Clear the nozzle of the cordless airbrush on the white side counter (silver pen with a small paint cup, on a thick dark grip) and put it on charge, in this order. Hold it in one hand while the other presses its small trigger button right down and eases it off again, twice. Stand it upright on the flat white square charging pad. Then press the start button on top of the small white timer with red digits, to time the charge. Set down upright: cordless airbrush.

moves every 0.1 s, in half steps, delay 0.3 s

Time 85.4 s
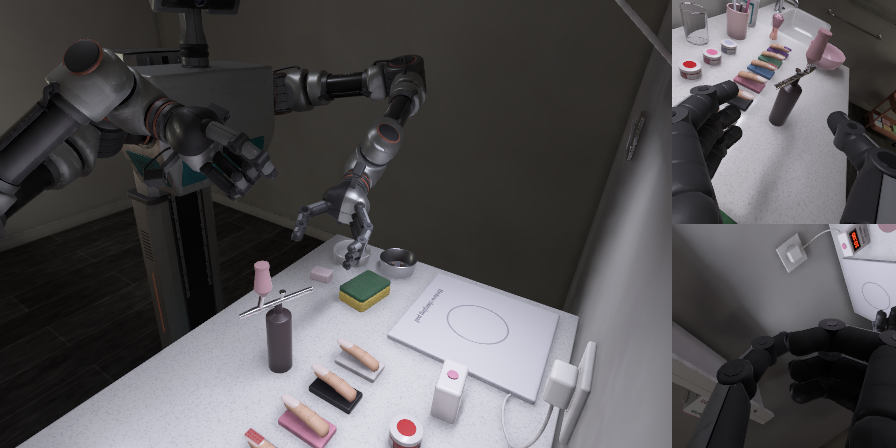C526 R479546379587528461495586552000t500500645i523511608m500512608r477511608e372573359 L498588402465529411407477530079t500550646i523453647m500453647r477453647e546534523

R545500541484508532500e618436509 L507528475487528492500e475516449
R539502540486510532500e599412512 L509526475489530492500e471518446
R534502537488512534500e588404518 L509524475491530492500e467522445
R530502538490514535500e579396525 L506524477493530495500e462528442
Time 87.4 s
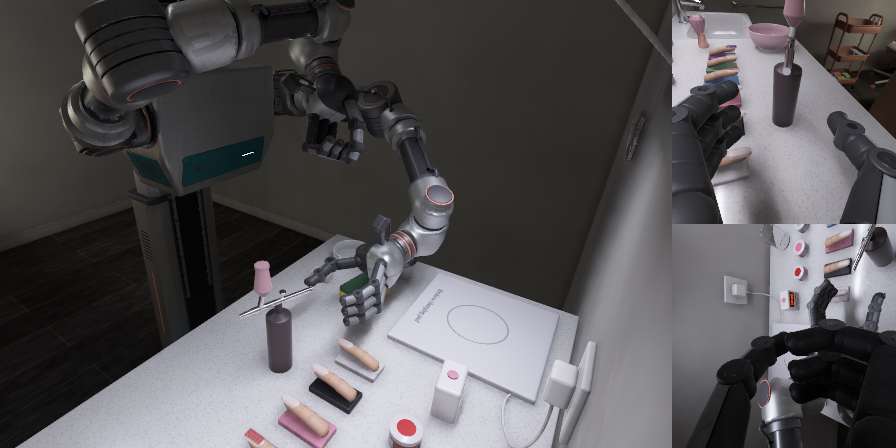C526 R507549407528565430433566534000t500500645i523511608m500512608r477511608e439511382 L500603388424521439438500578078t500549646i523453647m500453647r477453647e528547492

L454516465497502504500t500498500i500505500m500505500r500505500
L457512468497502504500t500495499i500501500m500501500r500501500
L464510473t500499500i500502500m500502500r500502500
L473508479t500496499i500503499m500503499r500503499
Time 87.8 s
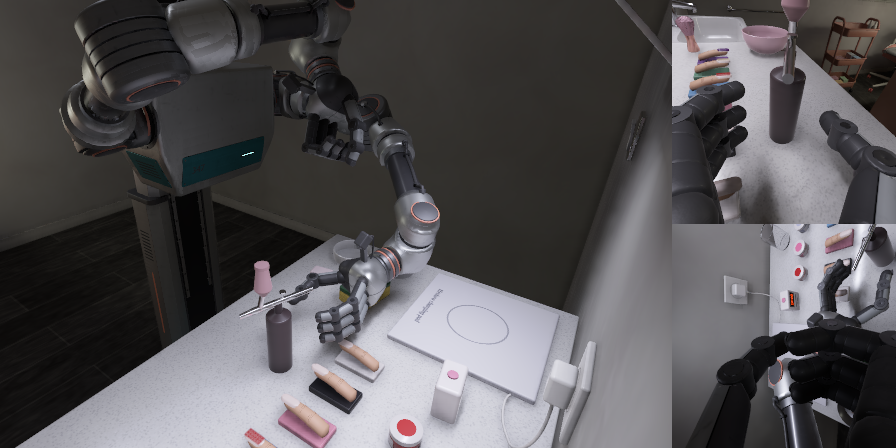C526 R507549407528565430433566534000t500500645i523511608m500512608r477511608e439512382 L492607381422518440439500580066t500543646i523459647m500459647r477459647e521554486

L482506487t500500499i500501500m500501500r500501500
L491502494
Lt500501500
hold
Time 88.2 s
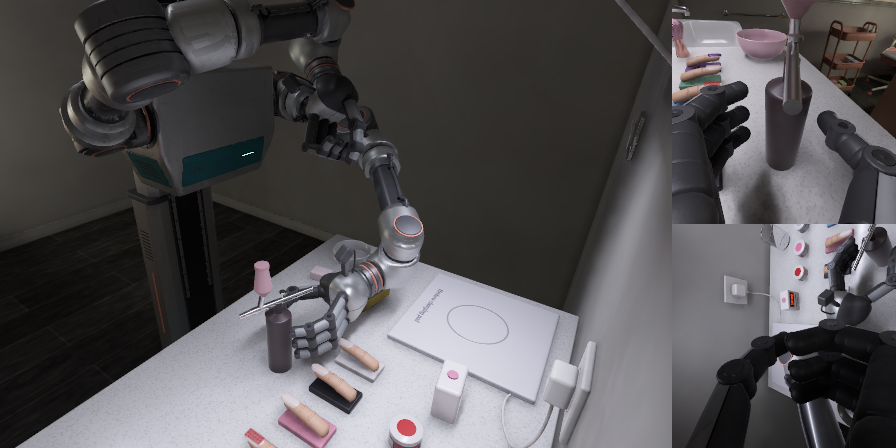C526 R506549407528565430433566534000t500500645i523511608m500512608r477511608e439512382 L483609375421516441440500580061t500540645i523461647m500461647r477461647e514559480

hold
Lt500495501i500505500m500505500r500505500
Lt500495500
Lt500495500i500505500m500505500r500505500
Lt500495500i500505500m500505500r500505500
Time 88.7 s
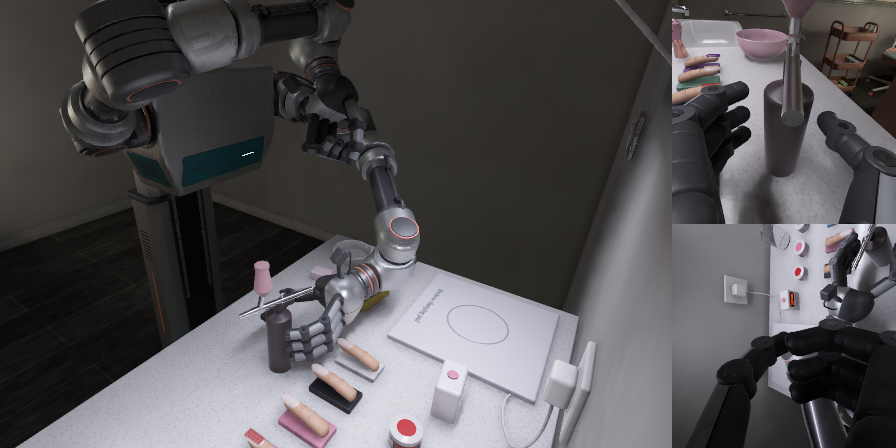C526 R507549407528565430433566534000t500500645i523511608m500512608r477511608e439512382 L482610374421516441440500580061t500540645i523461647m500461647r477461647e513559480

Lt500495500i500505500m500505500r500505500
Lt500495500i500506500m500505500r500505500
Lt500495500i500506500m500506500r500506500
Lt500495500i500506500m500506500r500506500
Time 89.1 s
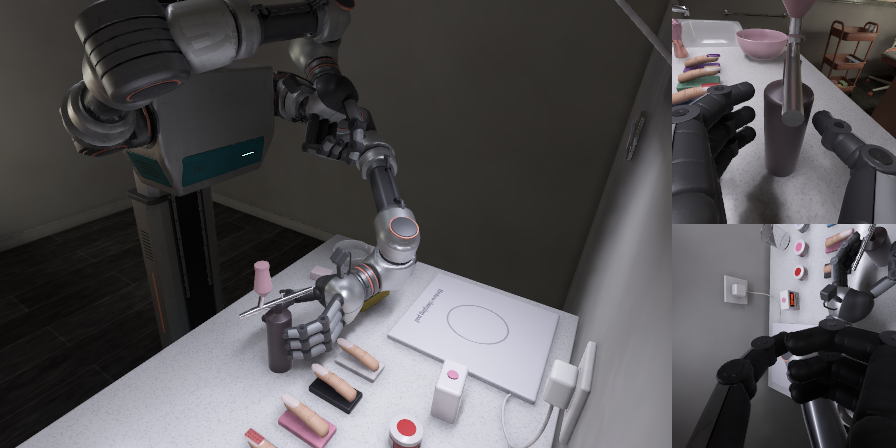C526 R507549407528565430433566534000t500500645i523511608m500512608r477511608e439512382 L482610374421516441440500580050t500535645i523467647m500467647r477467647e513559480

Lt500495500i500506500m500506500r500506500
Lt500501500i500506500m500506500r500506500
Lt500499499i500501499m500501499r500501499
Lt500490497i500504498m500504498r500504498
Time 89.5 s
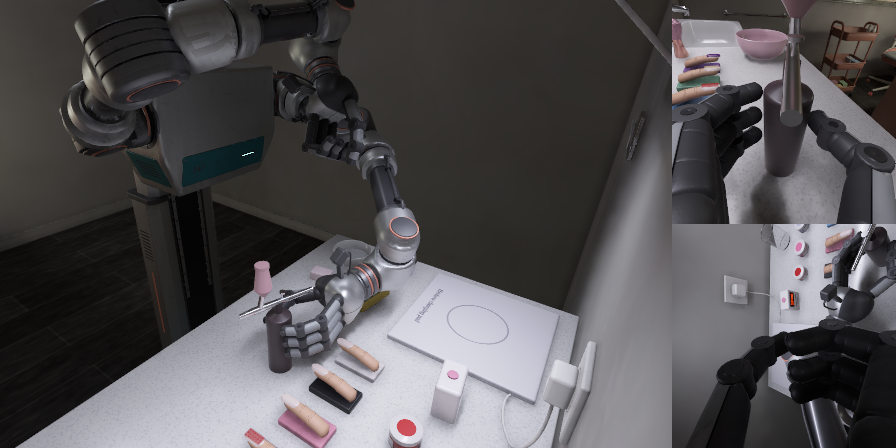C526 R507549407528565430433566534000t500500645i523511608m500512608r477511608e439512382 L482610374421516441440500580039t500530645i523474647m500473647r477473647e513559480

Lt500480494i500507498m500507498r500507498
Lt500475491i500511497m500511497r500511497
L502492500
L504478501t500478493i500512497m500512497r500512497
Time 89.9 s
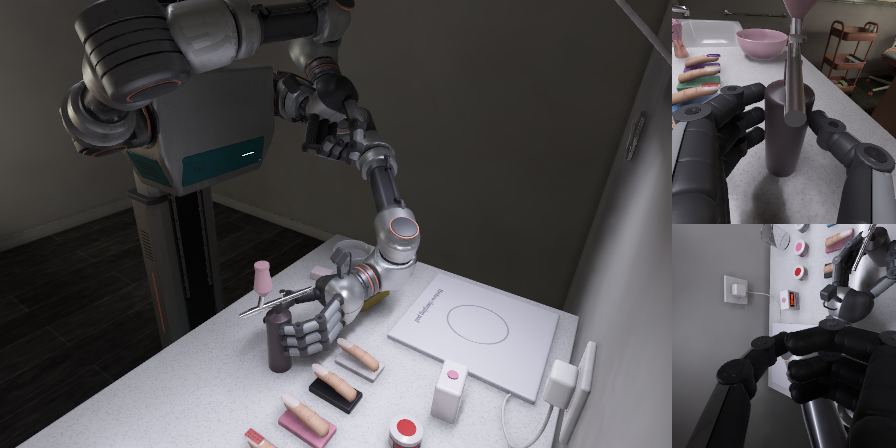C526 R507549407528565430433566534000t500500645i523511608m500512608r477511608e439512382 L482610374421516441440500580037t500530645i523476646m500476647r477476647e513559480

L509462504500498500500
L523450510500492500500
R502506498e498496500 L543448518500484500500
R506520491500496500500e491492496 L564454526500480500500
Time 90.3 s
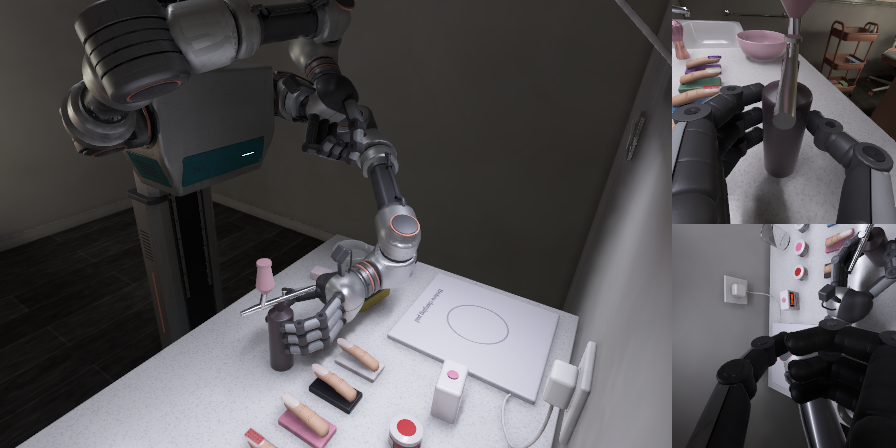C526 R507549407528565430433566534000t500500645i523511608m500512608r477511608e439512382 L483608374421516441440500580034t500527644i523476647m500475647r477475647e514558480

R509532483500494500500e485490493 L578466531500480500500
R513542476500494500500e483492493 L583478534500478500500
R514546470502492500500e481492492 L579488533500478500500
R516546466502490500500e481492490 L574496530500482500500
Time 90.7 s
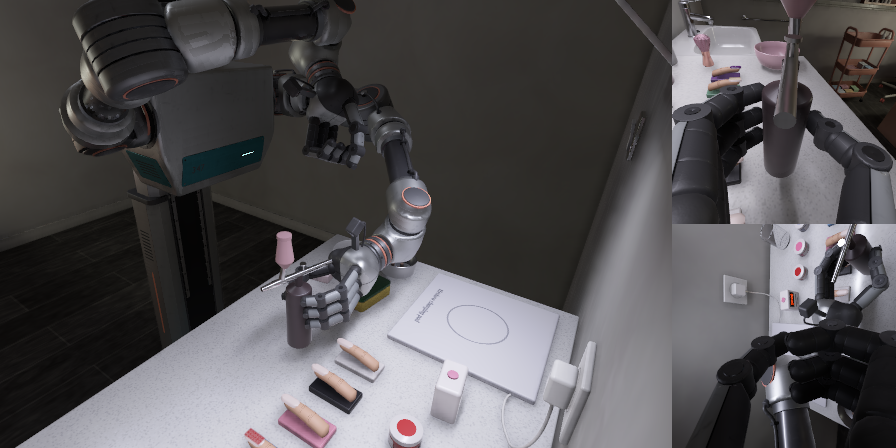C526 R507551406529565430432566533000t500500645i523511608m500512608r477511608e439511382 L492597377428516433432500573034t500527644i523476647m500475647r477475647e524546488

R516542466500492500500e486504487 L563500524500486500500
R514536468500494500500 L548502517500488500500
R511530474500494500500 L530502512500492502500
R510522479500494500500
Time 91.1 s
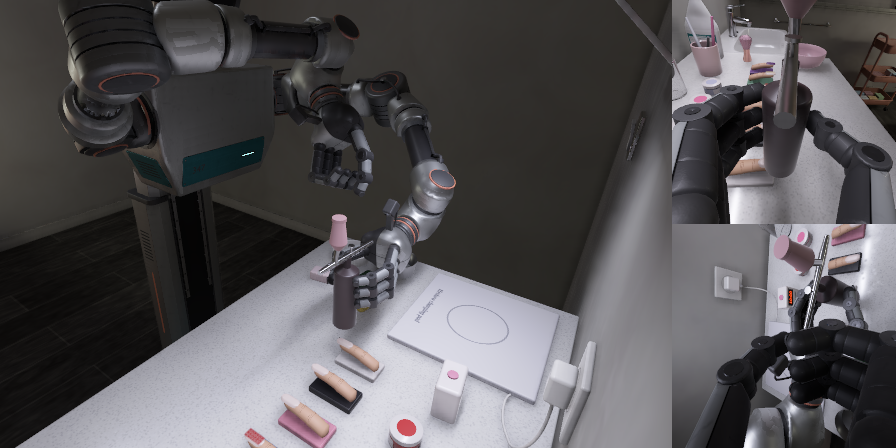C526 R511561400533565432430566529000t500500645i523511608m500512608r477511608e435509380 L509594384439516422421500561034t500527644i523476647m500475647r477475647e534541500

R506512487
R501504494
hold
R500500502
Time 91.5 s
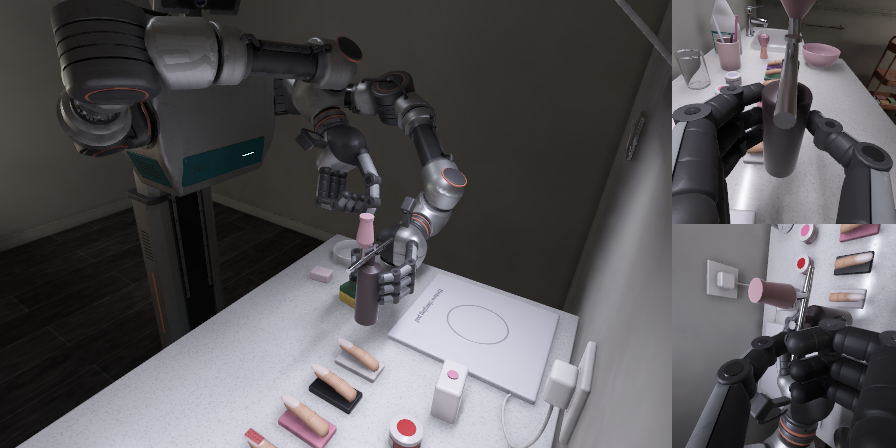C526 R514568394536565433429566526000t500500645i523511608m500512608r477511608e433512377 L517595387444516418417499556034t500527644i523476647m500475647r477475647e537542505

hold
hold
R504504491
R509510483
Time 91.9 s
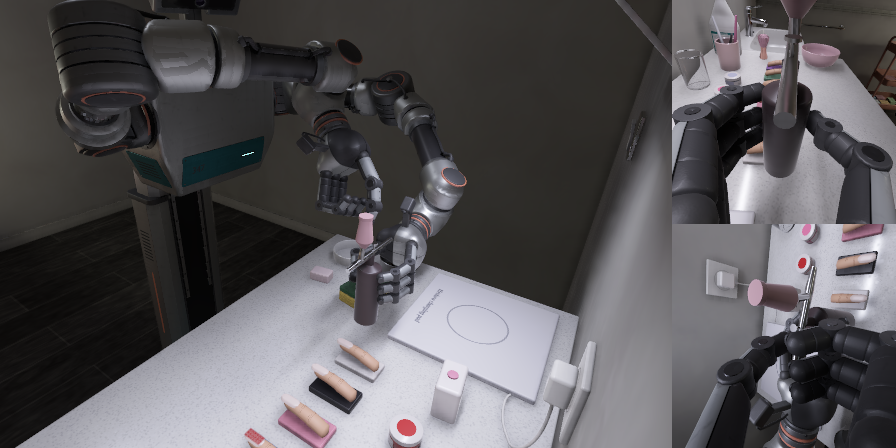C526 R514568393536565433429566526000t500500645i523511608m500512608r477511608e433513377 L517595387444516418417499556034t500527644i523476647m500475647r477475647e537542504

R512516480
R511518482
R506518487
R503516494
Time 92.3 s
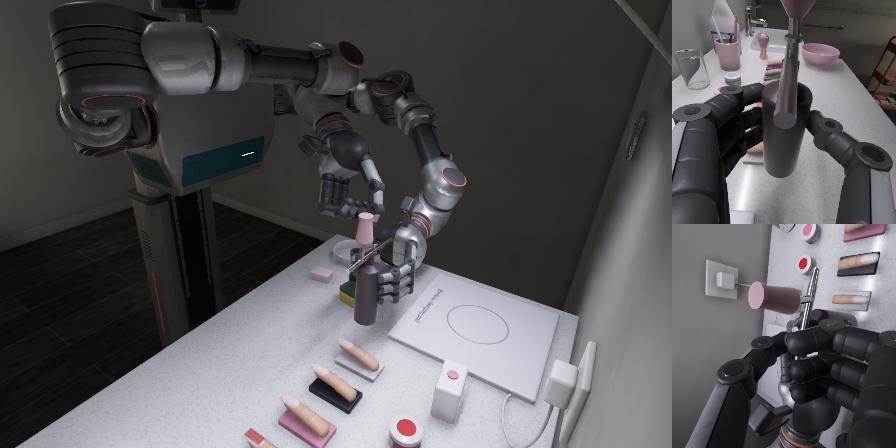C526 R515569391536565433429566526000t500500645i523511608m500512608r477511608e433514376 L517595387444516418417499556034t500527644i523476647m500475647r477475647e537542504

R500516498
R500514500
R500512500
R500510500
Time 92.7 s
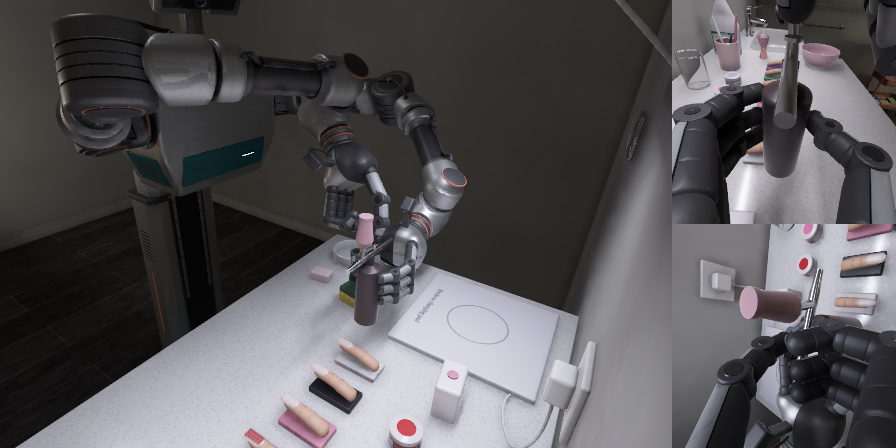C526 R517573388536565433429566526000t500500645i523511608m500512608r477511608e433516375 L517595387444516418417499556034t500527644i523476647m500475647r477475647e537542504

hold
hold
Rt500502499
hold
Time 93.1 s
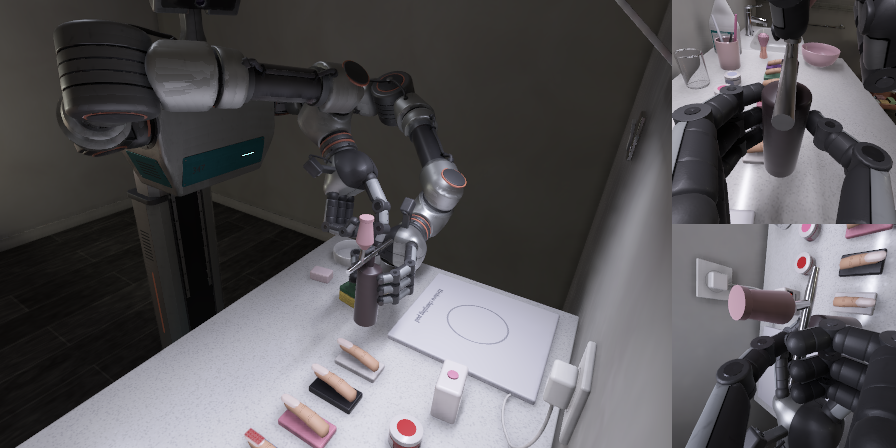C526 R517576388536565433429566526000t500499645i523511608m500512608r477511608e434518375 L517595387444516419417499556034t500527644i523476647m500475647r477475647e537542504

R500506500
R500510500
R500514500t500503499
Lt500479493i500513496m500513496r500513496
Rt500504499
hold
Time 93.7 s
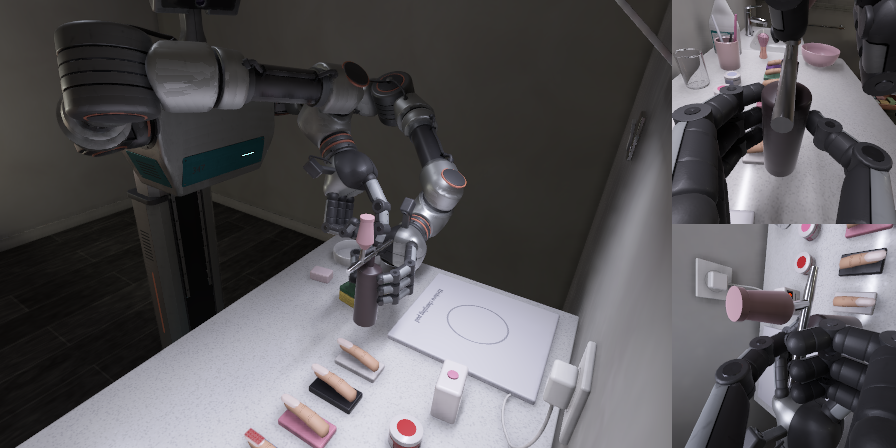C526 R517576388536565433429566526000t500498645i523511608m500512608r477511608e434518375 L517595387444516419417499556034t500527644i523476647m500475647r477475647e537542504

Rt500505499
hold
R498510500
R498512500t500506498
R500512498
R500512498t500507498
hold
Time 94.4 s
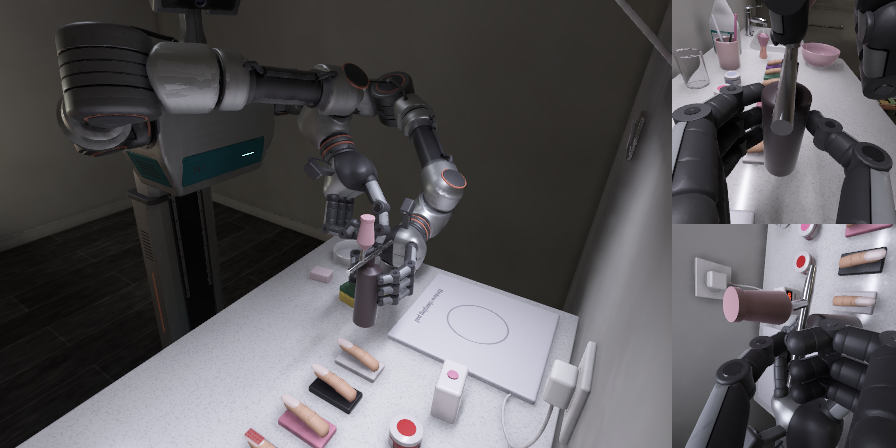C526 R517576388536565433430566526000t500498646i523511608m500512608r477511608e434518375 L517596387444516419417499556034t500527644i523476647m500475647r477475647e537542504

Rt500507497 L502492502
hold
R498504498t500507497
R498496498t500507497
R500490498t500507497
R500486500t500507497
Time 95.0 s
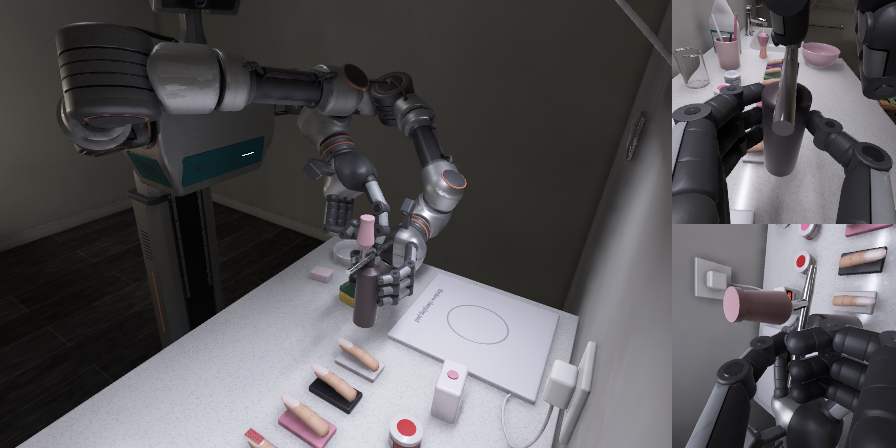C526 R517576388536565433430566526000t500499646i523511608m500512608r477511608e434518375 L517596387444516419417499556034t500527644i523476647m500475647r477475647e537542504

R500490500
R498498500
R498510500t500502499
R500520500 L500502500
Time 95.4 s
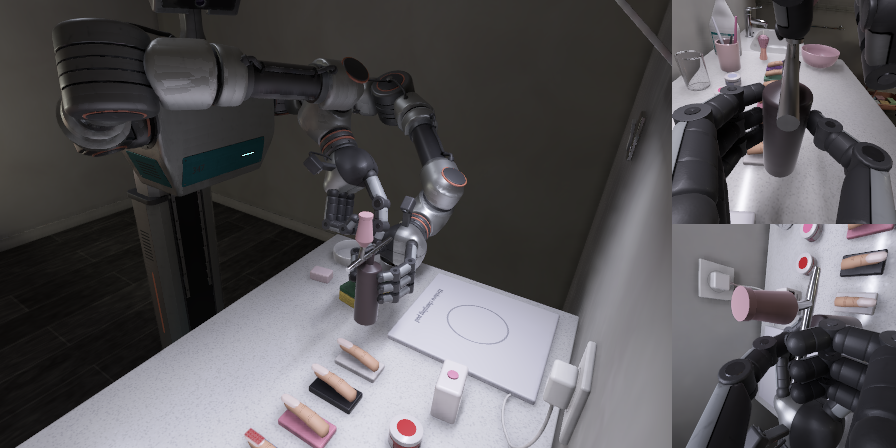C526 R517574388536565433429566526000t500502644i523511608m500512608r477511608e434517375 L517594387444515418417500556034t500527645i523477646m500476646r477476647e537542505

R500522502 L500500500500500500500
R498522500t500501500
R498518500t500501500
Rt500501500
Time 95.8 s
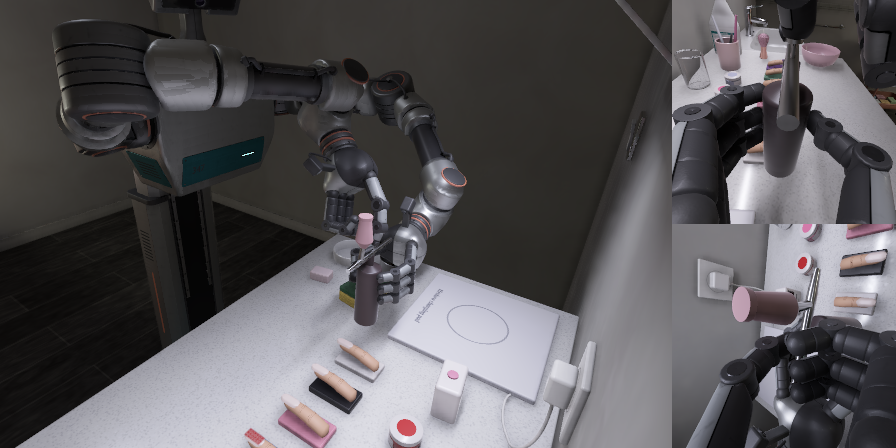C526 R517575388536565433429566526000t500503644i523511608m500512608r477511608e434518375 L517595387444516418417500556034t500527645i523477646m500476646r477476647e537542504

hold
hold
R500504498
R500496498
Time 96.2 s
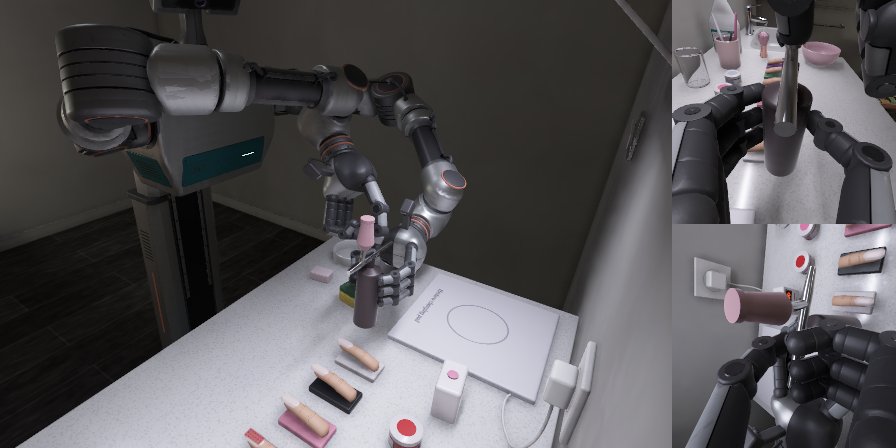C526 R517577388536565433430566526000t500500645i523511608m500512608r477511608e434519375 L517596387444516418417499556034t500527645i523476646m500476647r477476647e537542504

R501488496e496488501
R500482500
R496478509
R490476521 L504502503500498498500
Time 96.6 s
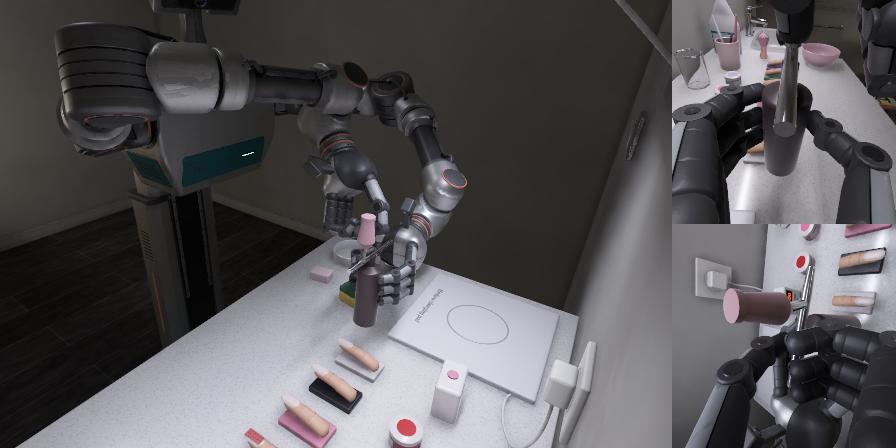C526 R517576388536565433429566526000t500500645i523511608m500512608r477511608e434518375 L517595387444515418417499556034t500527645i523476646m500476646r477476647e537542504

R487476524t500499500 L519502506500496500500
R490482519 L537500509500492500500
R502498500t500498501 L554500514500484500500
R516514479502500500500 L566498516500476500500
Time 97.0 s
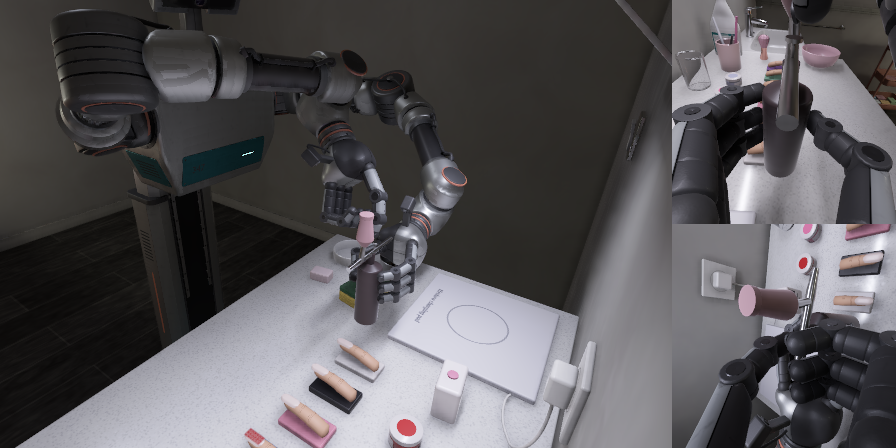C526 R516572390536565433429566526000t500502645i523511608m500512608r477511608e433515376 L517595387444515418417500556034t500527645i523476646m500476646r477476647e537541505

R528530460506498499500 L578498520500470500500
R534538449509496498500t500499500 L587498522500466500500
R537546440511494496500 L589498522500464500500
R542550437513492494500 L591498523500462500500
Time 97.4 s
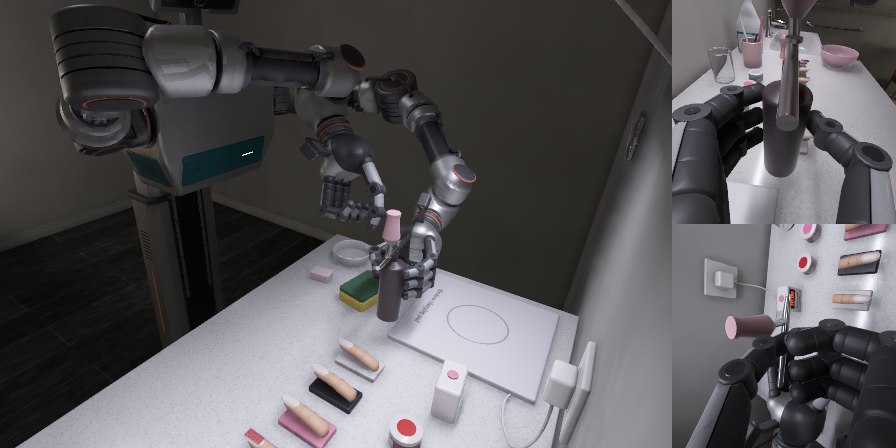C526 R515570391536565433429566526000t500501645i523511608m500512608r477511608e433515376 L526594389452515413412500548034t500527645i523476646m500476646r477476647e541541510

R544554435516492493500 L591500523502462500500
R544554435516492493500e489542482 L590504521500462500500
R544556439513492494500 L580516519500466500500
R543558443513492494500 L568528517500472500500
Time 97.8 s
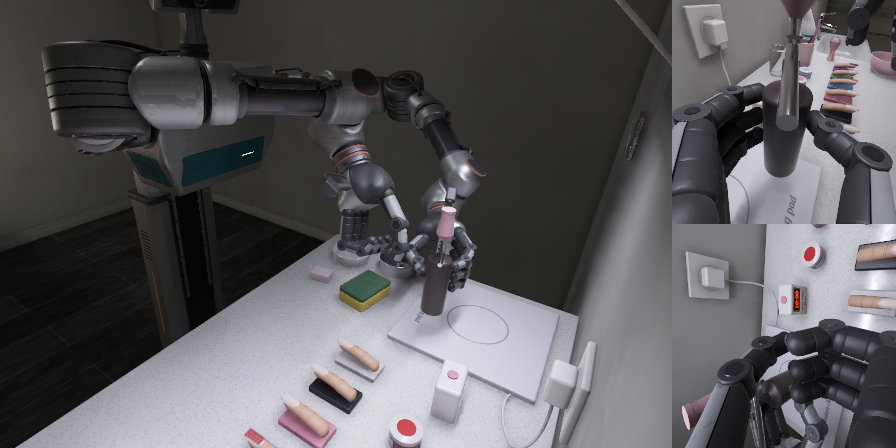C526 R525580378540570441429565529000t500500645i523511608m500512608r477511608e431524371 L548594394480516403402500520034t500527645i523476646m500476646r477476647e546543522

R540554450513492494500 L545540510500482500500
R532548459511494494500 L522548504
R523538472507496495500 L506540501
R517526483 L500526502
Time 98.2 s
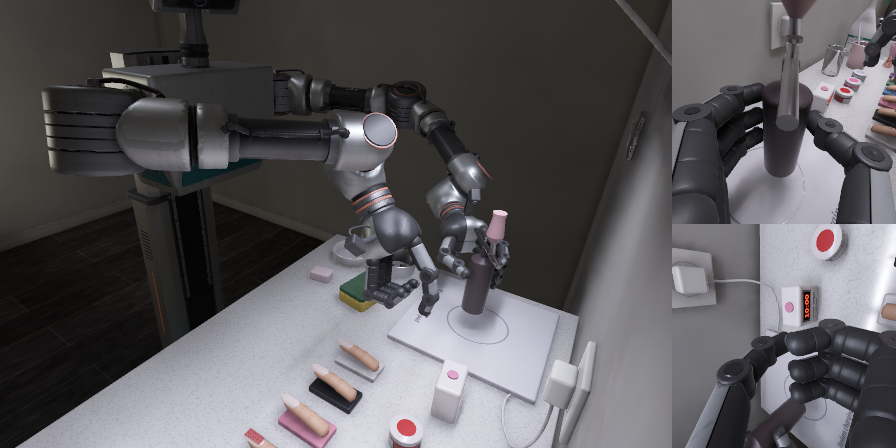C526 R533591367545574450430564532000t500500645i523511608m500512608r477511608e431534368 L565597398503516401400500497034t500527645i523476646m500476646r477476647e549551529

R509512494 L498512502
hold
hold
L500502500
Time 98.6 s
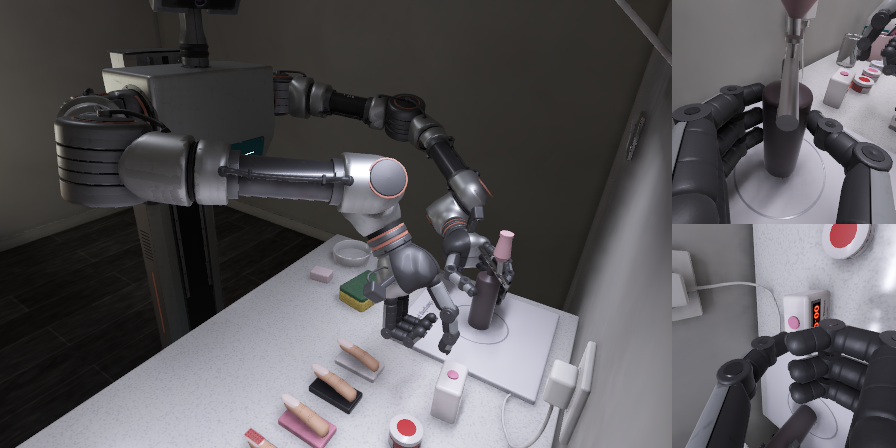C526 R540602358548576457431563534000t500500645i523511608m500512608r477511608e432541368 L570607399508517402400500492034t500527645i523476646m500476646r477476647e548558529

Lt500483495i500509498m500509498r500509498
Lt500494498i500503499m500503499r500503499
Lt500501500i500499500m500499500r500499500
Lt500501500i500499500m500499500r500499500
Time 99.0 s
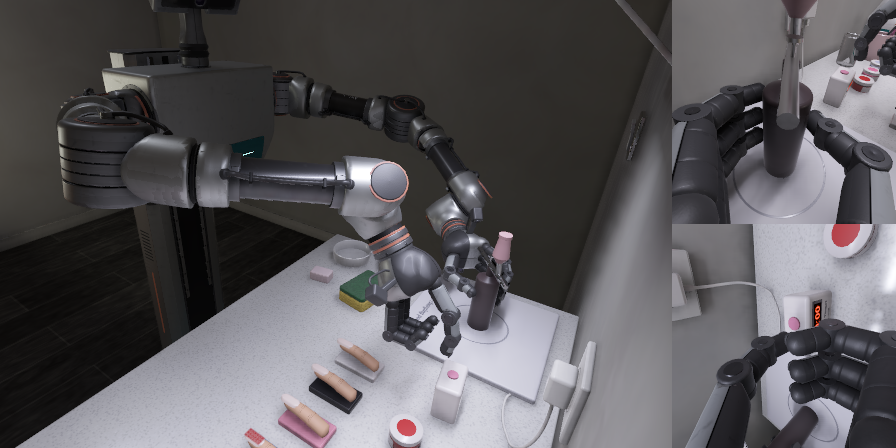C526 R541602358549576457431564534000t500500645i523511608m500512608r477511608e432541368 L570607399508516402400500492034t500527645i523476646m500476646r477476647e548559529

L500502500t500501500i500498500m500498500r500498500
Lt500502500i500498500m500498500r500498500
Lt500505500i500493500m500494500r500493500
Lt500507500i500492500m500493500r500493500
Lt500505500
hold
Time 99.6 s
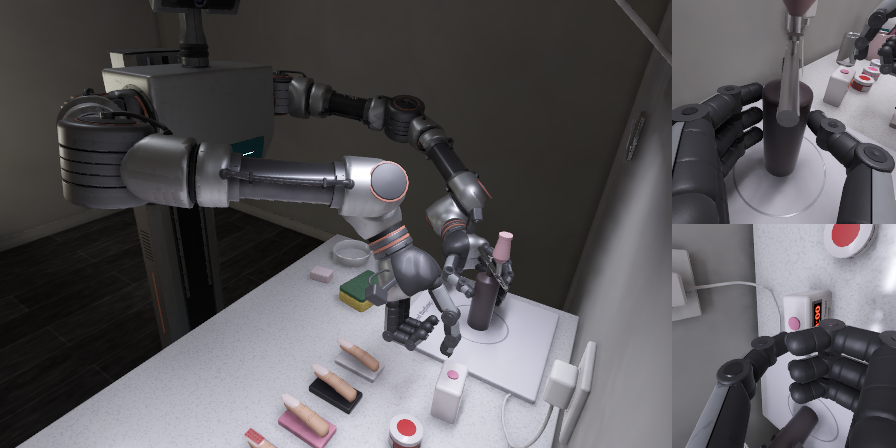C526 R541602358549576457431564534000t500500645i523511608m500512608r477511608e432541368 L570607399508516402400500492039t500530645i523474647m500473647r477473647e548559529

R502502498 L500500502t500502500i500498500m500498500r500498500
R507510495 L499498514t500507500i500493500m500493500r500493500
R512520492 L499498528t500512500i500488500m500488500r500488500
R510524492 L498496544
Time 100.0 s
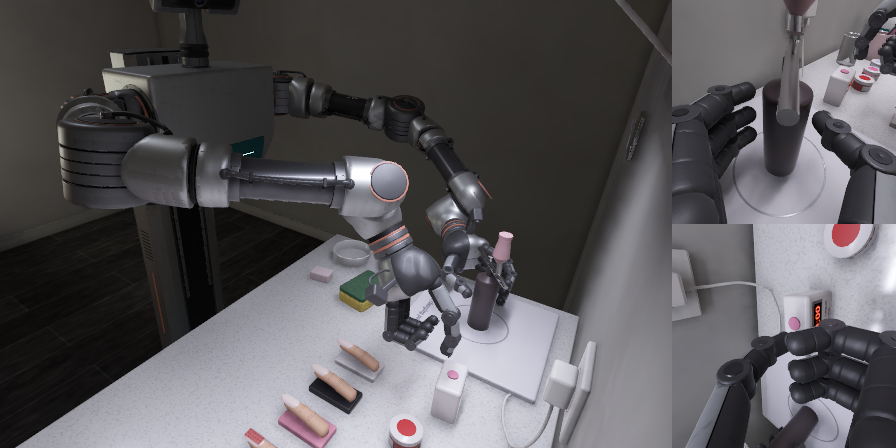C526 R541602358549576457431564534000t500500645i523511608m500512608r477511608e432541368 L570607399508516402400500492051t500535645i523467647m500467647r477467647e548559529

R505524495 L496496556t500507500
R502520498 L494494564
R500516500 L494494566
R500514502 L496496556
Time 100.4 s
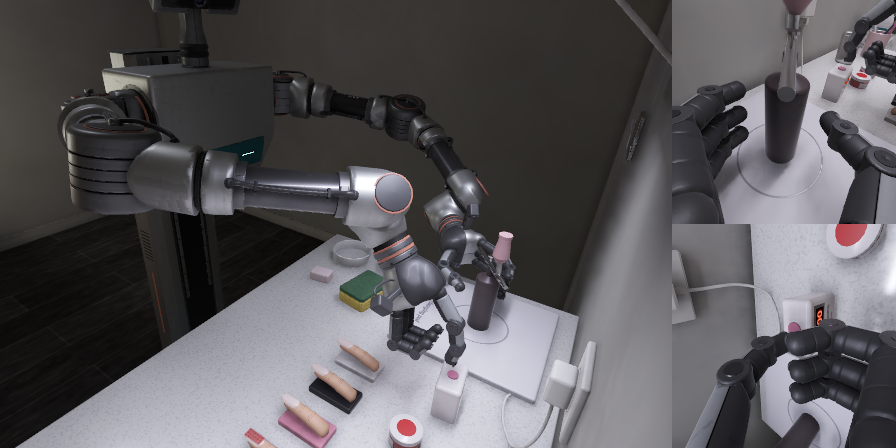C526 R543606357549576457431564534000t500500645i523511608m500512608r477511608e434544369 L569606405508516402400500492069t500544645i523457647m500457647r477457647e550559535

R500514500 L496496542
L498498522
hold
R502512498t500503499
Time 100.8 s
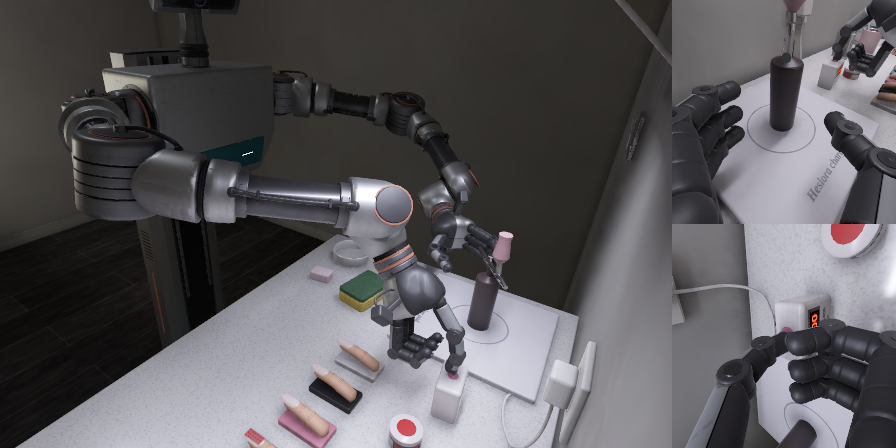C526 R543609357549576457431564534000t500499645i523511608m500512608r477511608e435545369 L568605419508516402400500491074t500547645i523455647m500455647r477455647e552559550

hold
hold
Rt500504499
L504502499
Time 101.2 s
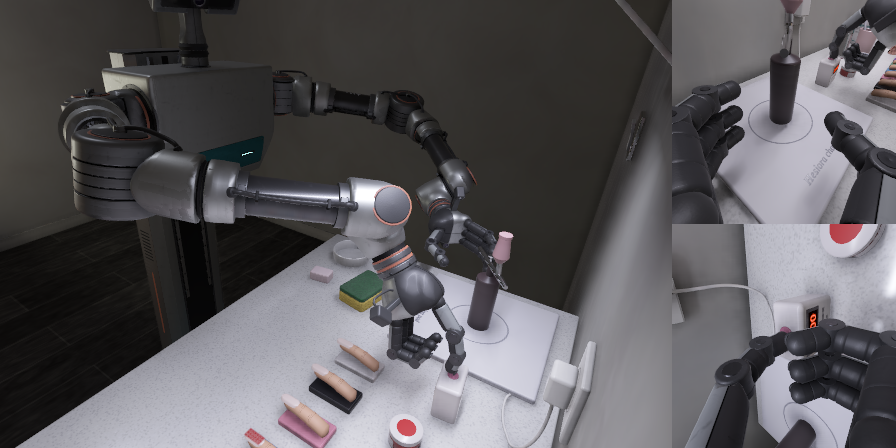C526 R543609357549575456431564534000t500498645i523511608m500512608r477511608e434546369 L567605422508516402400500492074t500547645i523455647m500455647r477455647e552559553

L505504497
Rt500505499
hold
Rt500505498
Rt500505498
